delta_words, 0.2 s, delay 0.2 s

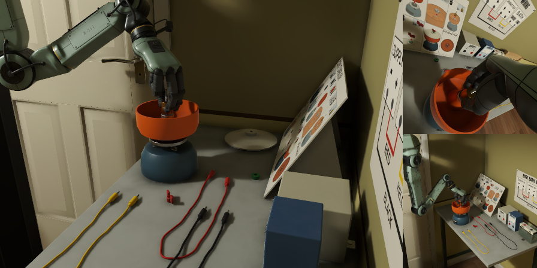R -88 295 911, -1 100 0, 57 0 -82, 23, tips 19 33 149, 31 74 150, 8 76 150, -13 50 67. Base. Camera 485, 0 38 92, 100 1 0

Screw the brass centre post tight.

R left 1 ccw 33 open 9t500496500i500504500m500505500r500500500 B500500500
